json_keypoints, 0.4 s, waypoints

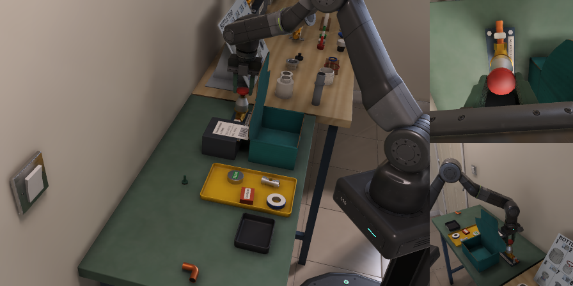R 270 -566 131, 0 0 -100, -82 57 0, 42. Base. Camera 902 676 887, -32 -75 -58, -93 37 4
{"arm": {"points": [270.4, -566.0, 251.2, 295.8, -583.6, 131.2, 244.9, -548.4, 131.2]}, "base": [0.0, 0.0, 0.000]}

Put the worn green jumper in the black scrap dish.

{"arm": {"points": [269.7, -565.9, 251.9, 306.1, -591.0, 132.0, 233.9, -540.8, 131.8]}, "base": [0.1, 0.2, 0.000]}
